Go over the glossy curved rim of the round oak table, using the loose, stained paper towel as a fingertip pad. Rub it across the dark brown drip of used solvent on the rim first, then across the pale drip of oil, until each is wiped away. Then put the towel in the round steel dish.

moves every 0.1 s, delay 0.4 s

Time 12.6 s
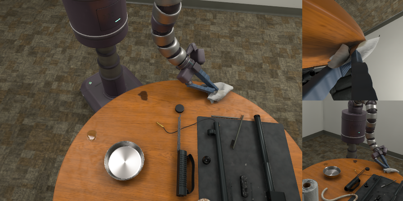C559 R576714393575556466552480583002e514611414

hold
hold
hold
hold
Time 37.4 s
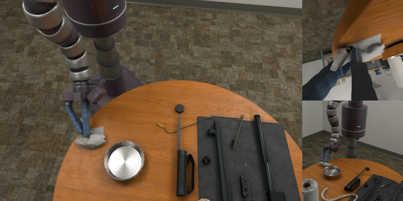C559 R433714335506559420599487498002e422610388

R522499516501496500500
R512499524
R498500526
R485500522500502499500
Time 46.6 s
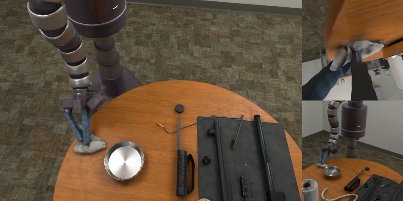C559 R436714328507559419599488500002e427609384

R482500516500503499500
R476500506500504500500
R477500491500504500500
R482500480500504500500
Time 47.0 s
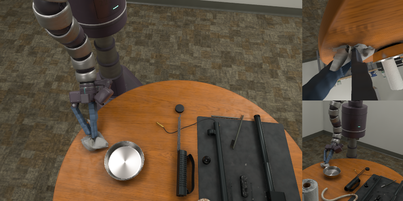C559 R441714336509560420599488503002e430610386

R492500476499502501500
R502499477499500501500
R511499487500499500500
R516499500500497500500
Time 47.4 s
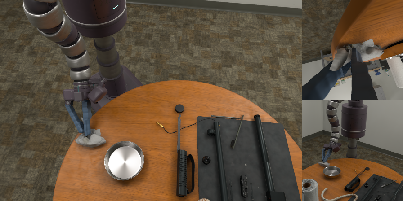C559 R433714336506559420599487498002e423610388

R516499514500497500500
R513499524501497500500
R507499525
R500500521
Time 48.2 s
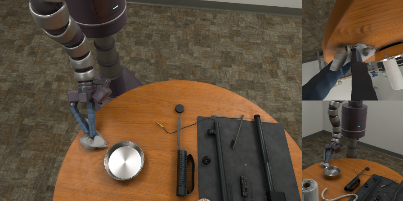C559 R440714337509560420599488502002e428610387

R489500477
R496499479499501501500
R506499489499499501500
R514499501500498500500
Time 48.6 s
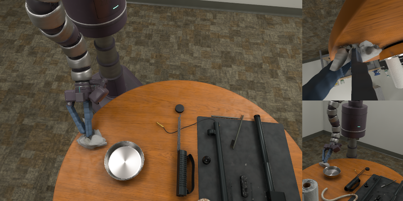C559 R435714335507559420599487499002e424610387

R517499514500497500500
R516499522500497500500
R508499524501498500500
R498500522501500500500
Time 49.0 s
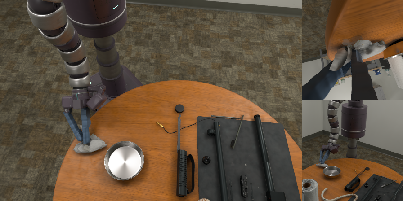C559 R435714329507559419599488499002e426609385

R486500514500502499500
R478500505500504499500
R475500492500505500500
R479500481500504501500
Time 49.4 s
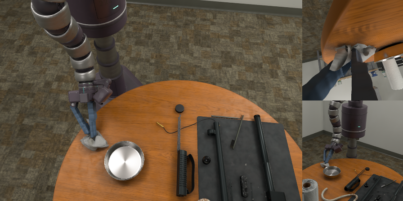C559 R440714337509560420599488502002e429610386

R491500476500502501500
R504499476499500501500
R508499484
hold
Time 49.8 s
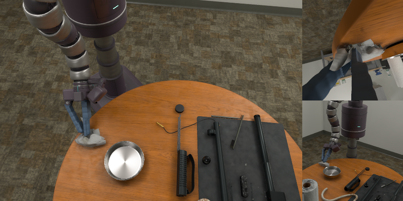C559 R433714336506559420599487498002e422610388

hold
hold
hold
R509499502500498499500
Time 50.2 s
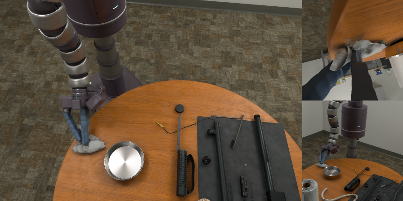C559 R433714328505559419599488498002e426609385

R521499503500496499500
R523499510500495500500
R518500520501496500500
R506500526
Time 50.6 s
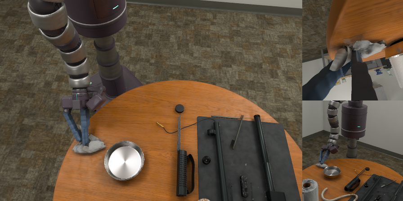C559 R434714328505559419599488498002e427609384

R493500527501501500500
R481500519501503500500
R473500508500505499500
R473500494500505500500
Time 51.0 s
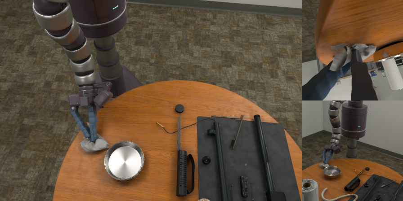C559 R442714333510559420599488503002e430609385

R480500481500504500500
R492500475499502501500
R504499475499500501500
R515499485500498501500
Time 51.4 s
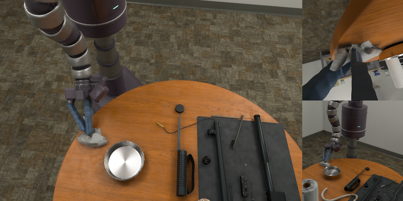C559 R434714339507559420599487499002e423610388

R520499498500497500500
R519499512500497500500
R514499522500497500500
R506499526501498500500
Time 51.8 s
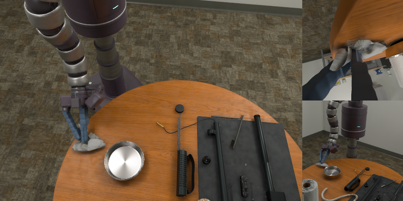C559 R433714329506559419599487498002e424609385

R498499523501500499500
R490500513500502499500
R485500502500503500500
R482500490500503500500
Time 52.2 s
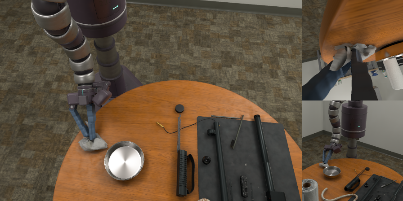C559 R440714334509559420599488502002e429610386

R483500480499503500500
R489500477
R496499479
R504499489500500501500
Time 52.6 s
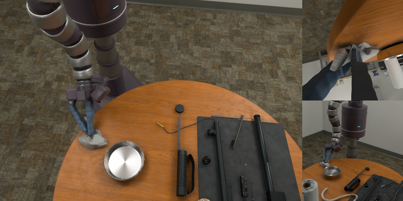C559 R437714338508560420599487500002e425610388

R511499501500499501500
R516499513500498500500
R516499522501497500500
R509499525
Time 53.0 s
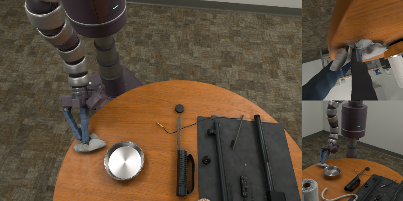C559 R434714329507559419599487499002e425609385

R501499522
R502500523500499499500
R509500527501497499500
R515500529501496500500
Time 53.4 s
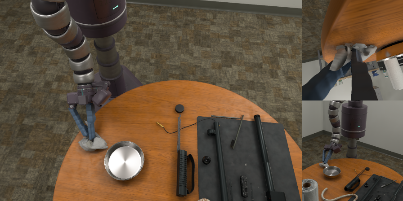C559 R440714335508560420599488502002e429609386

R517500529501496500500
R519500529501495500500
R520500529501495500500
R518500524501495499500
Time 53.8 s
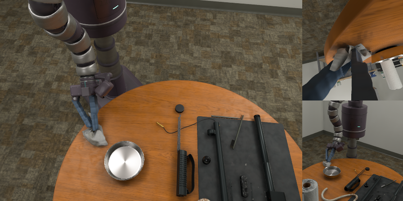C559 R442714345511560421599488504002e426611389

R514500518501496499500
R508500512
hold
hold
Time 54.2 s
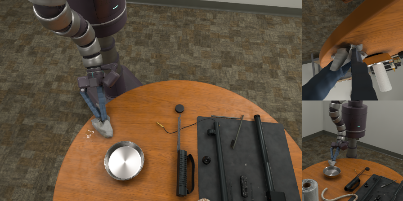C559 R450714356515561423599488510002e428613393

hold
R491499496500502500500
R479500486500505500500
R471500479500507500500
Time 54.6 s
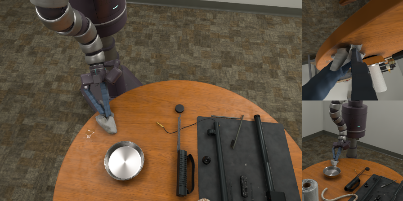C559 R453714360518562423598488513002e429615394

R469499477500507500500
R469499474499507501500
R470499473499507501500
R473499482499507501500
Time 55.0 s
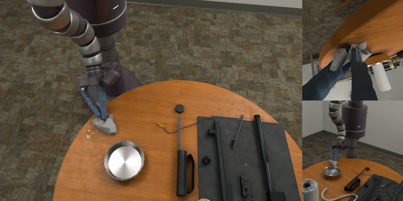C559 R448714356515561422599487509002e426614393

R476499491499506501500
R479498490499505500500
R483498483499504500500
R492498480
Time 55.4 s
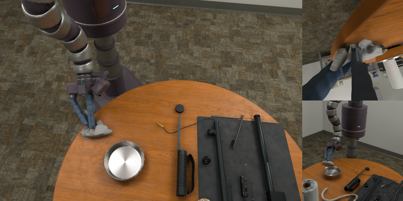C559 R436714345508561421599487500002e421611391

R503498483500500501500
R511498490500498501500
R515498499500497500500
R514499510500498500500
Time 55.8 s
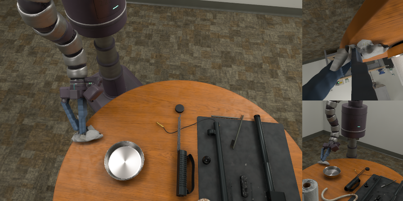C559 R428714338504559420599487495002e418611390

R512499519500498500500
R507499521
R500500519
R493500511500501500500
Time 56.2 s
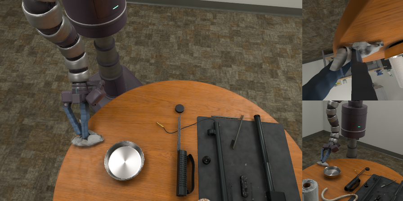C559 R433714335506560420599488498002e423609387

R488500502501502500500
R486500491500503500500
R486500482
R490500480
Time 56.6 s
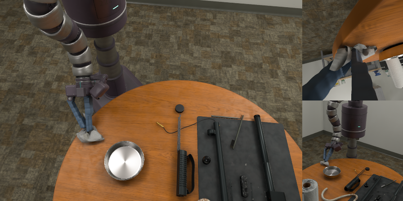C559 R435714343506560420599488499002e422611390

R496499484500501501500
R502499492
R508499501500499500500
R512499511500498500500
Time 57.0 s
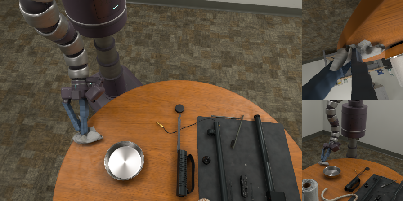C559 R430714338505559420599487497002e420610389

R513499519500498500500
R509500521500498500500
R504500518
R496500510501500499500
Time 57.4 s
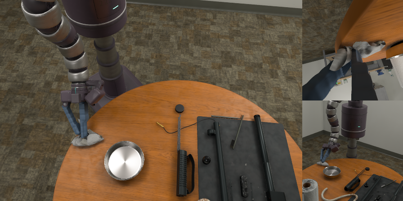C559 R432714336505560420599488497002e422609387

R490501501501502499500
R486500492500503500500
R483500484499503501500
R489500480
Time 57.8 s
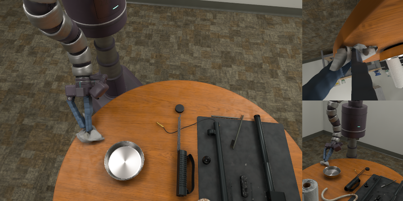C559 R435714343506560420599488499002e422611390

R497499483
R506499491500500501500
R513499499500498500500
R516499509500497500500
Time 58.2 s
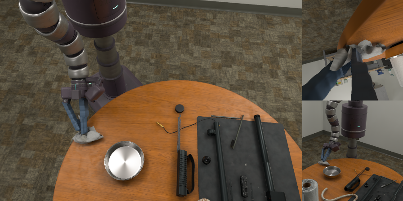C559 R430714338505559420599487496002e419610389

R514499517500497500500
R508500521
R500500521501500499500
R490500514501502499500
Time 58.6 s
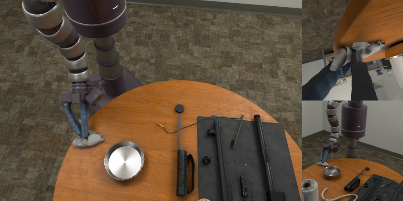C559 R433714335505560420599488498002e423609387

R482500505500503500500
R481500493500504501500
R483500484500504501500
R492500480499502501500
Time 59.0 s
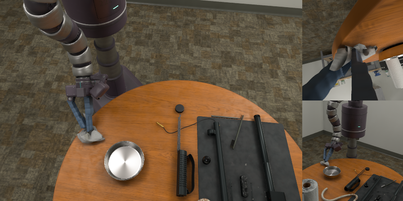C559 R435714343507560420599487499002e423611389

R501499481499500500500
R510499488500498500500
R516499497500497500500
R517499509500497500500
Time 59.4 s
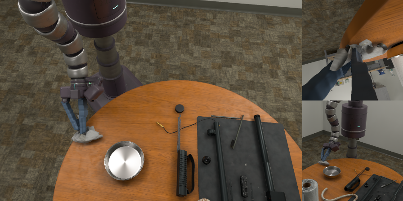C559 R429714339503560420599487495002e419610389

R514499518500497500500
R507500522501499500500
R499500521
R492500513500501500500
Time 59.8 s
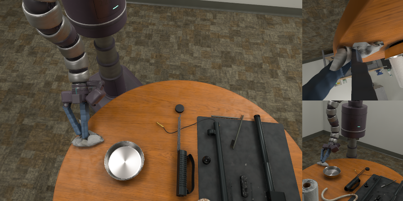C559 R433714335506559420599488498002e423610387

R486500502500502500500
R484500492500503500500
R485500483500503500500
R490500480
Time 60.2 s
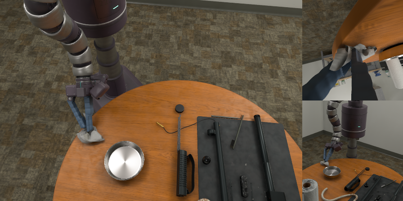C559 R435714343506560420599488499002e423611389

R497499482499501501500
R504499491499500501500
R509499501500499500500
R512499512500498500500
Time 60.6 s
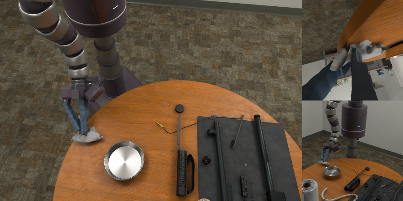C559 R430714338505560420599487496002e419610389

R512499520501498500500
R508500521
R503500517
R497500509
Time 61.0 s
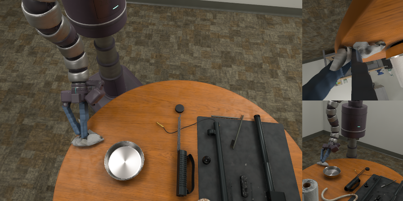C559 R432714336505560420599488497002e422610387

R491500501500501500500
R487500491500502500500
R485500483500503500500
R489499480
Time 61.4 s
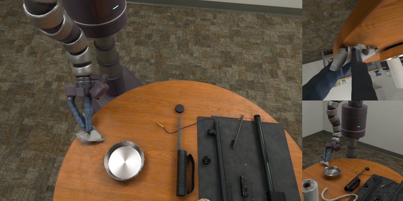C559 R435714343506560420599488498002e423611390

R495499484499501501500
R504499491499500501500
R511499501500499500500
R514499510500498500500
